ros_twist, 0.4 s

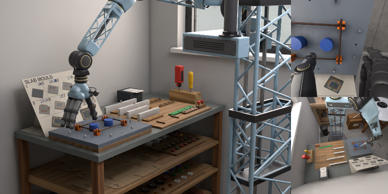R 547 512 959, 1 1 -100, -21 98 1, 149, tips 0 -87 178, 30 92 177, 0 86 180, -30 90 180. Base. Camera -1216 1608 1543, 75 -63 -23, -64 -76 -1

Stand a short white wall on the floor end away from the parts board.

twist: {linear: {x: 0.006, y: -0.022, z: 0.011}, angular: {x: 0.00, y: 0.00, z: -0.04}}
gripper: {position: 0.148}
thumb: {thumb_x: 0.000, thumb_y: 0.014, thumb_z: -0.001}
index: {index_x: 0.000, index_y: -0.020, index_z: 0.001}
middle: {middle_x: 0.000, middle_y: -0.018, middle_z: 0.001}
ring: {ring_x: 0.000, ring_y: -0.028, ring_z: 0.003}
cmd_vel: {linear: {x: 0.000, y: 0.000}, angular: {z: 0.000}}
